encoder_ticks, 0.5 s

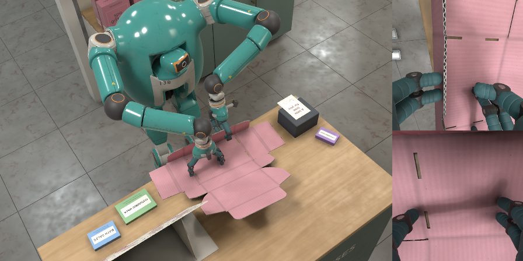R joints 95 34 -87 73 96 -77 -32, 529 -61 18, 0 1 -100, 0 100 1, 107, tips 0 -62 145, 12 62 147, -12 61 147. L joints 109 44 -99 107 85 -65 -93, 460 55 66, 26 0 -97, 97 -1 26, 38, tips 0 29 130, 12 -27 132, -12 -26 131. Torso joints 482. Base. Camera 1451 -442 1459, -59 23 -77, 45 89 -8
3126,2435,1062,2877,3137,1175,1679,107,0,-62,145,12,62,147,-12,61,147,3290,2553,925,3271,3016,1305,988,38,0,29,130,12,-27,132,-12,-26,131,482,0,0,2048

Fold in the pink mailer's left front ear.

3121,2431,1057,2874,3132,1179,1673,92,0,-57,146,12,58,148,-12,60,147,3353,2659,927,3400,3075,1236,1237,39,0,29,130,12,-28,131,-12,-28,131,481,0,0,2048
